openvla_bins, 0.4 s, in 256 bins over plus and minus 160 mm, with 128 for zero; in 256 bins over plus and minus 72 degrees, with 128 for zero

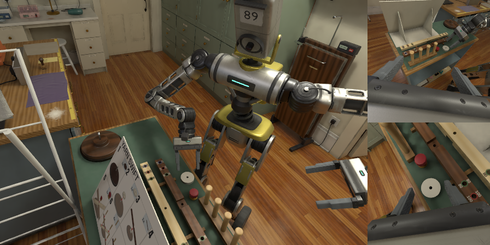R 17 179 906, 4 100 6, -99 4 -13, 69. L 357 171 607, -88 25 40, 21 -55 81, 110. Base. Camera 783, 5 -77 -63

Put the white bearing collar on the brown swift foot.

127 146 136 129 128 128 160 128 128 128 128 128 128 255 128 128 128
